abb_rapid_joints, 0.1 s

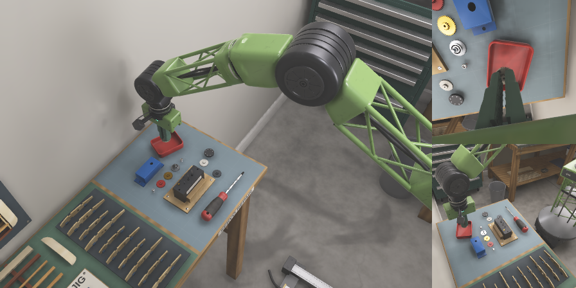R joints 7 55 70 0 55 -84, 1046 -126 909, 0 0 -100, 97 -23 0, 7. Torso joints 641. Base. Camera 599 541 1886, 24 -57 -79, -93 -37 -1
MoveAbsJ [7.3,55.1,70.2,0.1,55.0,-84.3], vmax, fine, tool0;
g_MoveTo 6.7;
Set_torso [641.0];
Set_base [0.0,0.0,0.0];

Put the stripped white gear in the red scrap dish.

MoveAbsJ [7.4,55.9,70.0,0.0,54.1,-84.4], vmax, fine, tool0;
g_MoveTo 0.3;
Set_base [-0.2,0.1,0.0];
